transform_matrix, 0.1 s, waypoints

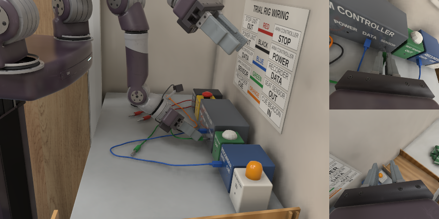R 536 -253 388, 73 -37 -57, -45 -89 0, 34. L 499 33 47, 83 1 -55, 19 -94 27, 13. Base. Camera 451 -835 483, -6 92 -38, 99 9 6
right matrix: 0.510 -0.448 0.734 0.536 -0.251 -0.894 -0.371 -0.253 0.823 0.005 -0.568 0.388; gripper: 0.034
left matrix: 0.521 0.188 0.832 0.499 0.327 -0.945 0.009 0.033 0.788 0.268 -0.554 0.047; gripper: 0.013
base: 0.000 0.000 0.000

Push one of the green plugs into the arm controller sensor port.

right matrix: 0.510 -0.438 0.740 0.536 -0.248 -0.899 -0.361 -0.252 0.823 0.001 -0.567 0.388
left matrix: 0.526 0.179 0.831 0.509 0.322 -0.947 0.000 0.036 0.787 0.268 -0.556 0.046; gripper: 0.000
